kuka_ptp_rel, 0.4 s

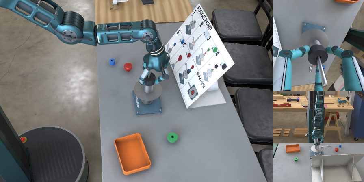R joints 20 42 52 -6 -68 -167, 584 -187 962, -19 12 -97, -83 52 22, 52, tips 0 -38 152, 28 16 152, -28 16 152. Torso joints 811. Base. Camera 232 -889 1817, 25 59 -77, 93 -37 2

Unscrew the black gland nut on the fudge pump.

PTP_REL {A1 -0.30, A2 0.81, A3 -1.86, A4 -4.58, A5 -0.56, A6 10.76}
GRIP(61.4)
SET_thumb({thumb_x 0.0, thumb_y -5.2, thumb_z 0.4})
SET_index({index_x 5.6, index_y 3.9, index_z 0.5})
SET_middle({middle_x -7.3, middle_y 4.3, middle_z -0.2})
